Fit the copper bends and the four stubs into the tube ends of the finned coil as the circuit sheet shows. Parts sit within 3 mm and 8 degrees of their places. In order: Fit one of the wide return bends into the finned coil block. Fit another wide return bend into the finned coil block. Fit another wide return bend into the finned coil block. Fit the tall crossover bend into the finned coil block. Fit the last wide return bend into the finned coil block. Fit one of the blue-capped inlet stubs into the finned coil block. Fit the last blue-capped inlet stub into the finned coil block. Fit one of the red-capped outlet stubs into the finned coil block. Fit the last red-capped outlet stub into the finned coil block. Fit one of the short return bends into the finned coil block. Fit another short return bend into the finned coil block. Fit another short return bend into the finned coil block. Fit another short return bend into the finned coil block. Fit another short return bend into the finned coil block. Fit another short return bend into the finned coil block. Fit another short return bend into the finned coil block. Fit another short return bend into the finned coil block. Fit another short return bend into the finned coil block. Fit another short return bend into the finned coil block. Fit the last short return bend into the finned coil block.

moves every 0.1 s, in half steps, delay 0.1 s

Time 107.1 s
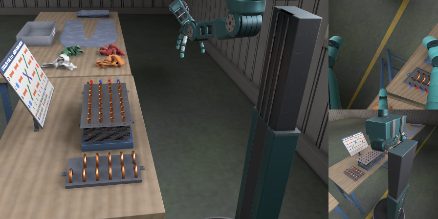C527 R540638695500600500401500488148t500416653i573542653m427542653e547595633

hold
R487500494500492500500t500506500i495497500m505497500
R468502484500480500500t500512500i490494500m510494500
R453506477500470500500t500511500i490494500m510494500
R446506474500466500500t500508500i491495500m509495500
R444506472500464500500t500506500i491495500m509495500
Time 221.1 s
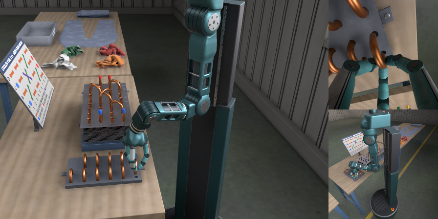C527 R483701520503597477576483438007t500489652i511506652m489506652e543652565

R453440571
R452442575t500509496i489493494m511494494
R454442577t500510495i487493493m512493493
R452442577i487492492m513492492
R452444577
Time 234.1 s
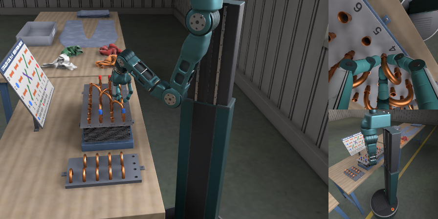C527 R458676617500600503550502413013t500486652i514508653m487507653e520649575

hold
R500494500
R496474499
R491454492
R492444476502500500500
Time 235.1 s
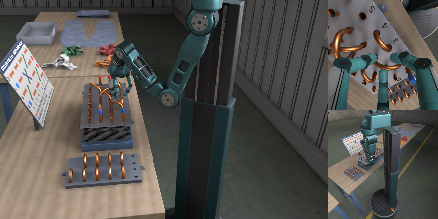C527 R458661602497600507550507414030t500477653i520512652m479512652e516648571

R511510394506500503500
R510518398506500503500
R508538408506500503500
R509558418506500501500
R508570422506500503500
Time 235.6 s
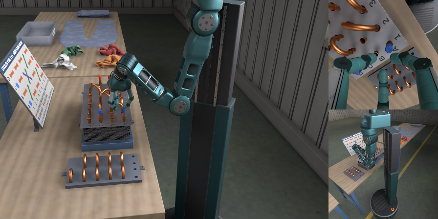C527 R461665574494599514550515414030t500477653i520512652m479512652e525651561

R508576424506500503500
R507580430506500503500
R506584434505500505500
R506584444505500505500
R506578454504500503500
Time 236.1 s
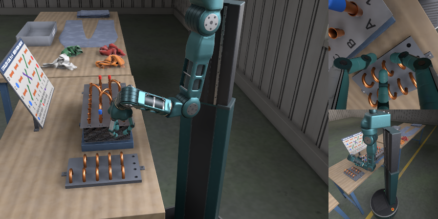C527 R463686555491597521549523416030t500477653i520512652m479512652e532652559

R509568475
R509558494
R508546503
R506534503
R504518503
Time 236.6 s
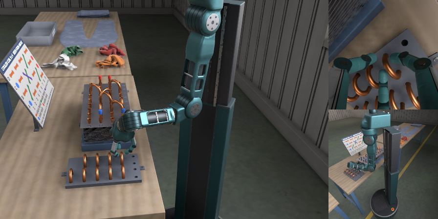C527 R465703549489597523548525416030t500477653i520512652m479512652e534652559

hold
hold
R500498500502500500500t500503500i498499500m502499500
Rt500505500i496497500m503498500
R500500502t500505500m503498500
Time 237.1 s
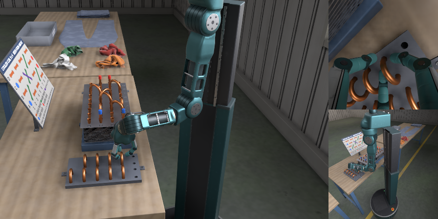C527 R466706549489597523548526416027t500479653i519511653m480511652e534652559

Rt500505500i495497500m504498500
R500500500t500505500i495497500m504498500
Rt500505500i495497500m504498500
Rt500505500i495497500m504498500
Rt500505500i495497500m504498500
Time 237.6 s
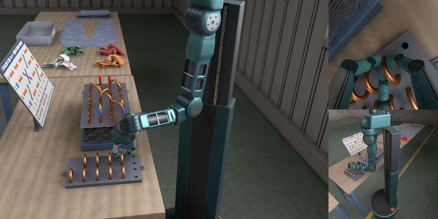C527 R465706549489597523548526416012t500487653i512507653m486508652e534652559

Rt500501500i495497500m504498500
Rt500503498i496498497m503498498
Rt500507496i491495494m508495495
Rt500511494i487492491m513493492
R500496500t500511494i486492491
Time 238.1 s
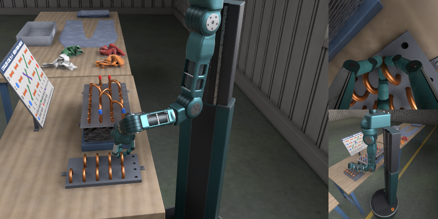C527 R466706549489597523548526416007t500489652i510506652m488507652e534652559

R500476502t500510495
R499452506500498502500
R498432520
R498416534500500498500
R495410542
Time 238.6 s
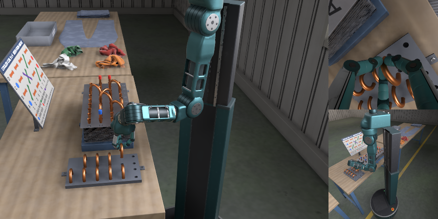C527 R465694552488597523549526417007t500490652i509505652m488507652e535652560

R493408548
R494412554
R494414558502500498500
R493416560
R493420562
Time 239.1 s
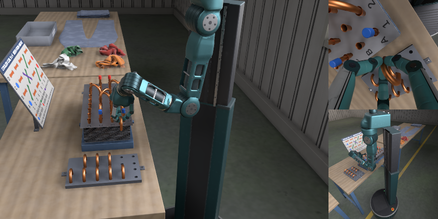C527 R463669567490597523549525417007t500490652i509505652m488507652e532652560

R492436568
R490454576
R490472588500500498500
R490484598
R490492602502500498500
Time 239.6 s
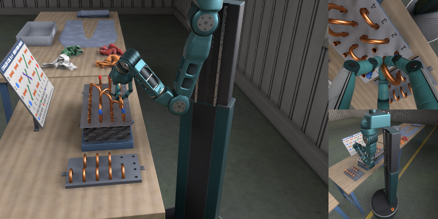C527 R461656588491597523549524417007t500490652i509505652m488507652e523650562

R490498602
R488504601
R488508601
R488512601502500500500
R488516599
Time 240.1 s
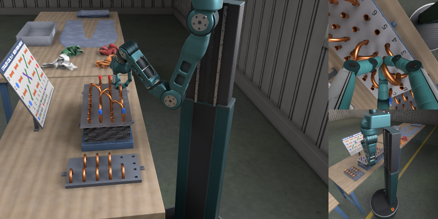C527 R458656613492597523550524417007t500490652i509505652m488507652e518649571

R490526590
R490536576500500500500
R493538560
R494536546502500500500
R494532531
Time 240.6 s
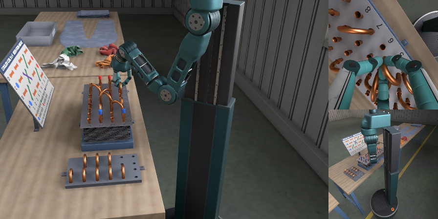C527 R455664638493597523550524417007t500490652i509505652m488507652e516647580

R496524522i487493492m513492492
R498512510
R500504502
Rt500508496i489494493m510493494
Rt500506497i491495495m508495496
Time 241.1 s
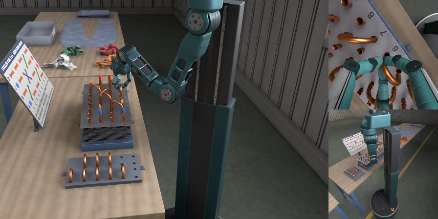C527 R454668642492597524550524417006t500490652i509505652m488507651e517647581

hold
R502506500500502498500
R502512500500504498500m509494495
R502518498
R500522498
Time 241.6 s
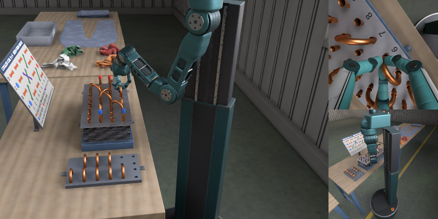C527 R455670642493597524549524416007t500490652i510506652m488507652e517647581

R500524500
R500520500
R500512500
hold
Rt500508496i490494494m510494494
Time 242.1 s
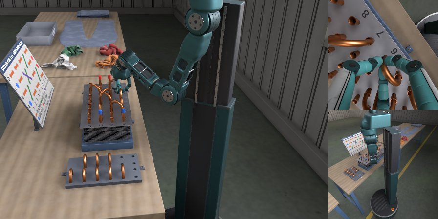C527 R455675642493597524549524416007t500490652i510506652m488507652e518648579

Rt500509496i488493493m511493494
Rt500507497i491495495m509494495
Rt500502499i497498499m503498499
Rt500499500i501500500m499500500
Rt500498500i501501500m499501500
Rt500498500i502501500m498501500
Rt500498500i502501500m498501500
Rt500494500i506503500m495503500
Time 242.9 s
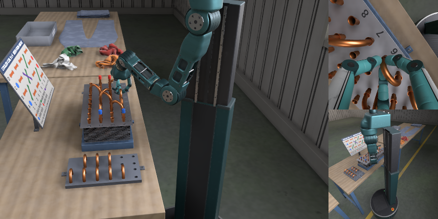C527 R455675642493597524549524416011t500488652i511506653m486508652e519648579

Rt500491500i508505500m493504500
Rt500492500m495503500
hold
R500494500
R497474495
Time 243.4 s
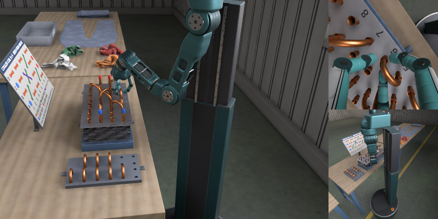C527 R455675642494597524549524416029t500478652i519511652m480512652e519648579

R492454488
R490448474
R492454454502500498500
R495466426
R497478404502500498500m500500501
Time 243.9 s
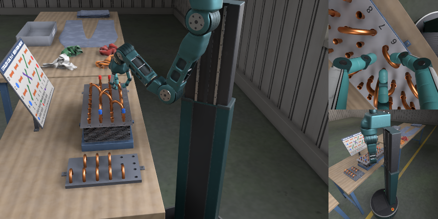C527 R453664636493597525549525416030t500477652i520512653m479512652e515647579

R499488394504500501500
R497494392504500501500
R497496394
R497498394502502498500
R497504394
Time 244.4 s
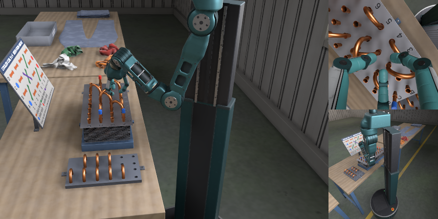C527 R453661608493596529549528417030t500477652i520512653m479512653e518649568

R497514394502500498500
R496524396502500498500
R496534398502500498500
R497546406502500500500
R498556410502500500500
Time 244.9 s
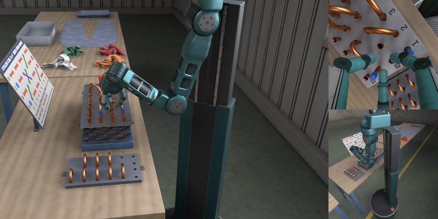C527 R452665579494595532548531418030t500477652i520512653m479512653e520649559

R497562414502500498500
R497566416502500498500
R498570420502500500500
R499574425502498500500
R499574437502498500500
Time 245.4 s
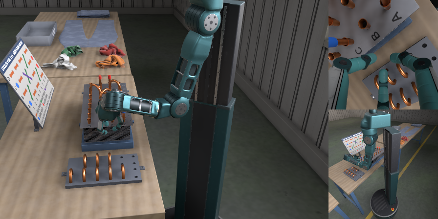C527 R452680558494593535548534419030t500477652i520512653m479512653e520649552

R501568451
R505562474500500500500
R505556495
R505546505
R505532507
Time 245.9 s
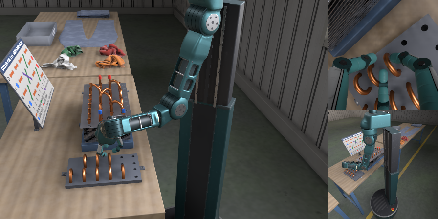C527 R453701545494592538549536420030t500477652i520512653m479512653e518647548

R505516505
hold
R500500500
hold
Rt500503500i497498500m503498500
Rt500505500i495497500m505497500
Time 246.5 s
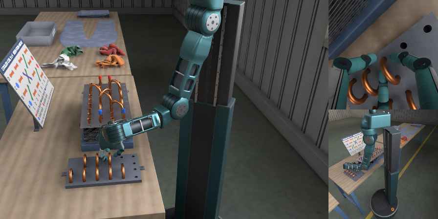C527 R453705546494593537549535420030t500477652i520512653m479512653e519648548

R498500500m505497500
Rt500505500i495497500m505497500
Rt500505500i495497500m505497499
Rt500505500i495497500m505497499
Rt500505500i495497500m505497500
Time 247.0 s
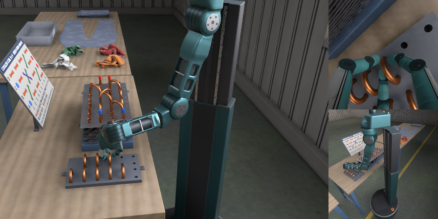C527 R453705546494593537549535420015t500484652i513508653m486508653e519648548

Rt500505500i495497500
Rt500503498i496497497m504498497
Rt500506496i491495494m509495494
Rt500510494i486492490m514492491
hold
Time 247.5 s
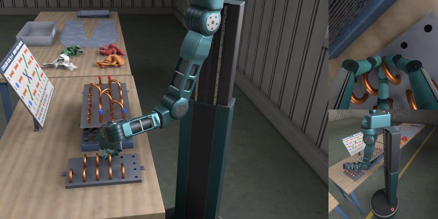C527 R453705546494593537549535420008t500487652i510506653m489506652e519648548

R500496502
R500476502
R499452506i487493492
R498430522
R497416538500502500500
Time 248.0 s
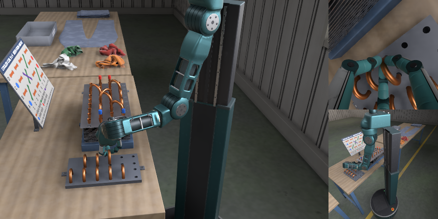C527 R453702547494593537549535420007t500488652i510506652m489506652e519648549

R496410546
R495410552
R494416558
R493422564
R490434576
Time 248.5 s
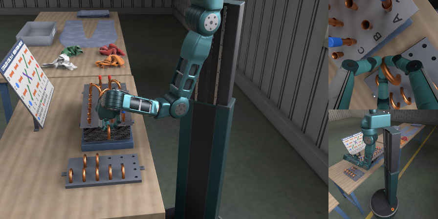C527 R452679558494593537548535420007t500488652i510506652m490506652e520649553

R491446586
R489454594
R489460596
R488466598
R488470598
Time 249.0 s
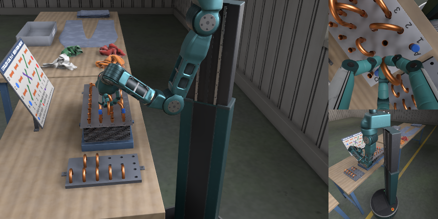C527 R449663581494593537548535420007t500488652i510506652m490506652e516648559

R488470599
R488470599
R490470600
R490474600
R488482599
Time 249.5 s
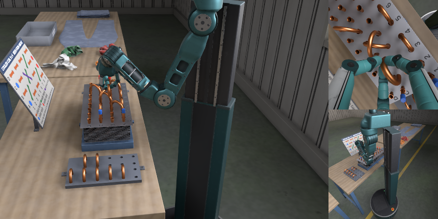C527 R445653611494593537548535420007t500488652i510506652m490506652e509646569

R488492601
R490504598
R490518590
R491538574
R493552560
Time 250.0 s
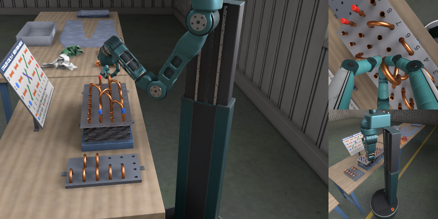C527 R442652636494593537548535420007t500488652i510506652m490506652e504642581

R496556546
R496550534
R496540522
R498528514
R499516506
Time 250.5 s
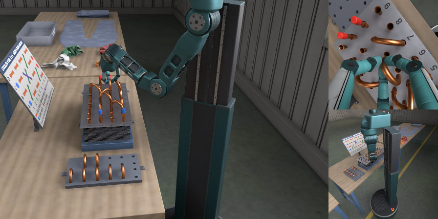C527 R440665650494593537548535420007t500488652i510506652m490506652e506642584

hold
hold
hold
R502504498
R502512498500500498500
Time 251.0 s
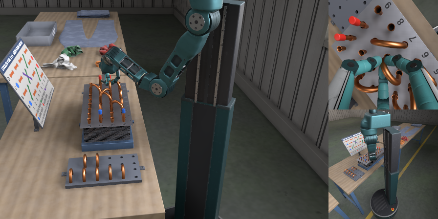C527 R440668651494593537548536420007t500488652i510506652m490506652e506642585

R500518500
R500522500
R500524498
R500522498
R500512500
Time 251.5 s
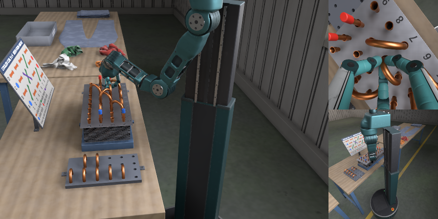C527 R440673651495593537548535420007t500488652i510506652m490506652e507643584

hold
Ri488493493m512492492
hold
Rt500507496i491494495m509494494
Rt500502499i497498499m503498499
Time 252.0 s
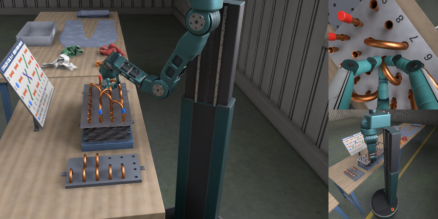C527 R440674651495593538548535420007t500488652i510506652m490506652e508643584

Rt500499500i501500500m499500500
Rt500499500m499501500
Rt500498500i501501500m499501500
Rt500498500i502501500m498501500
Rt500494500i506503500m495503500
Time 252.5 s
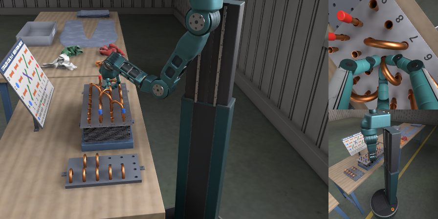C527 R440674651495593537548535420012t500485652i512507653m488507652e508643584

Rt500492500i508505500m493504500
hold
R500498500
R500494500m498501500
R495474495
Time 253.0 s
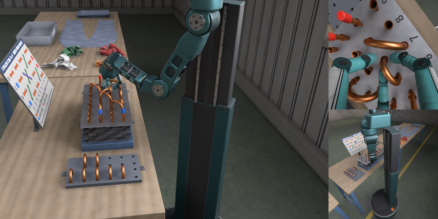C527 R440674651495593537548535420028t500477652i520511653m481511652e508643584

R493454484
R492446466
R495448446500502502500
R497454424499502504500
R501460407499502504500
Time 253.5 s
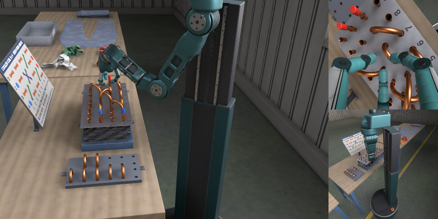C527 R439663644494592537548536420029t500477652i520512653m480512652e506643582

R502468399499504504500
R500478396497504504500
R501494394497504504500
R501510392497502504500
R501516392497502504500
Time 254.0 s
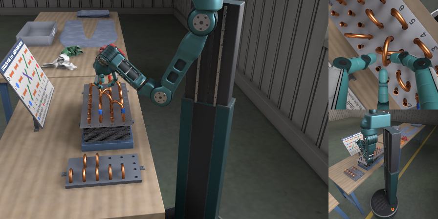C527 R439656614490592537543538418029t500477652i520512653m480512652e507645571

R501518392497504504500
R501518392499504506500
R501518392
R501518394497502504500
R500522396497502506500
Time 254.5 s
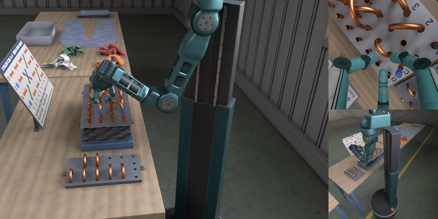C527 R440660587487592537540539417029t500477652i520512653m480512652e511647560

R499534402497502504500
R500548411497502504500
R500566421497502504500
R501578429497502504500
R502584433497502506500
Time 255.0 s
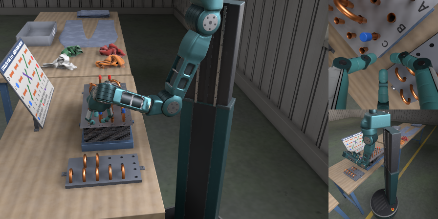C527 R440674559483592536536540416029t500477652i520512653m480512652e513647552

R502582433497502506500
R501578439497502504500
R501574449495502503500
R501568472
R503558494498500502500
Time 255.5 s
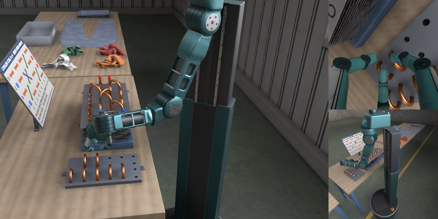C527 R440696544480592535533539414029t500477652i520512653m480512652e513645545

R503546505
R503532507
R501516504
hold
hold
